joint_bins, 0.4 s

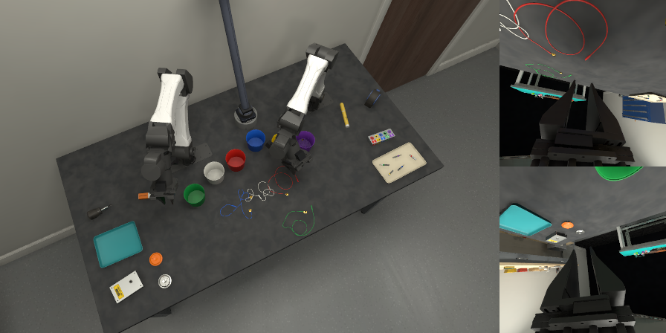R joints -31 -37 127 47 87 -8, 269 -423 965, 61 -30 -73, 40 92 -5, 25. L joints 53 9 110 42 126 60, 332 54 872, 63 14 -76, -22 97 -1, 26. Camera 704 -323 2033, -37 18 -91, 44 90 0

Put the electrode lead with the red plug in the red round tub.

128 128 128 128 128 128 86 128 133 123 130 128 131 87
